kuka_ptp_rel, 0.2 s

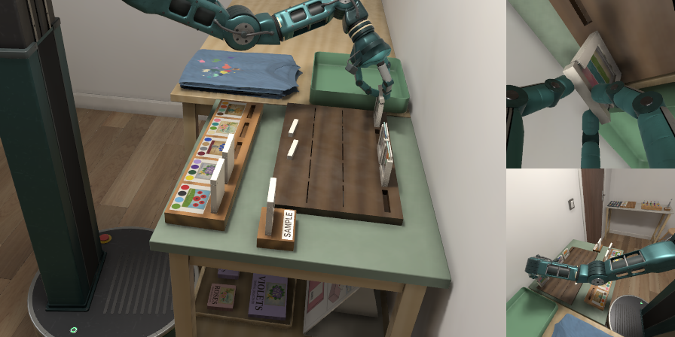R joints -12 57 52 -44 -82 -94, 746 51 106, 39 1 -92, -31 94 -13, 26, tips 0 -27 153, 8 5 151, -23 13 153. Torso joints 577. Base. Camera 376 -1119 649, 4 83 -56, 100 -2 3

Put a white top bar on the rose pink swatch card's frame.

PTP_REL {A1 0.09, A2 3.18, A3 -6.14, A4 0.49, A5 0.48, A6 0.59}
GRIP(22.9)
